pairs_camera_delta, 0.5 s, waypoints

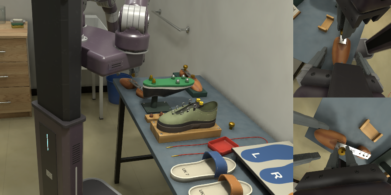R -72 -134 1765, -10 89 45, 92 25 -31, 23. L -119 -149 1824, 32 93 -20, -83 18 -53, 94. Base. Camera 1563, 10 -89 -44

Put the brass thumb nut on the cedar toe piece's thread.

R: position x=-15 y=+3 z=+4 rotation rx=+0.6 ry=-4.0 rz=-1.4 grip=-23 | L: position x=+1 y=+0 z=+0 | base forward=+0 left=+0 turn_left=+0.0
